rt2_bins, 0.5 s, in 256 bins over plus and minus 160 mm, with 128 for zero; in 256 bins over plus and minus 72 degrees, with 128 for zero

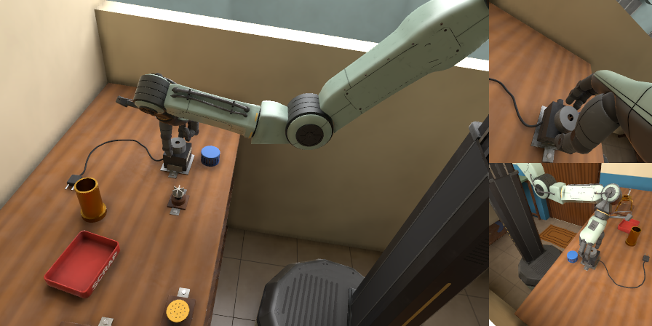R 658 -11 81, 0 0 -100, -11 -99 0, 64, tips 20 14 149, 31 98 150, 9 98 150, -13 49 79. Camera 332 671 704, 13 -73 -67, -95 -28 11

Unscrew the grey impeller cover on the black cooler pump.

0 128 128 128 128 128 129 134 128 132 128 128 123 128 128 124 128 128 128 128
